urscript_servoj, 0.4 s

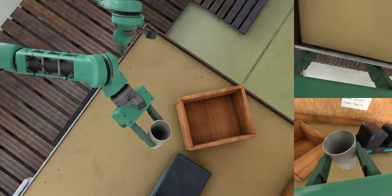R joints -23 11 3 96 119 62 2, 657 -102 1195, 92 -21 -33, -7 -91 40, 54. L joints -15 -16 25 93 135 126 150, 380 137 973, 0 0 -100, 0 -100 0, 104. Torso joints 506. Camera 631 -144 2065, -7 13 -99, 82 57 1
servoj([-0.4038, 0.1951, 0.0439, 1.6790, 2.0745, 1.0785, 0.0388]) # right
rq_move(122) # right
servoj([-0.2556, -0.2840, 0.4320, 1.6172, 2.3620, 2.2020, 2.6189]) # left
rq_move(0) # left
set_torso([0.506])

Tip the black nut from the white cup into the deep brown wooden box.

servoj([-0.4324, 0.4922, 0.0188, 1.3300, 2.0739, 0.9736, -0.1575]) # right
rq_move(142) # right
servoj([-0.2543, -0.2830, 0.4321, 1.6161, 2.3628, 2.2031, 2.6173]) # left
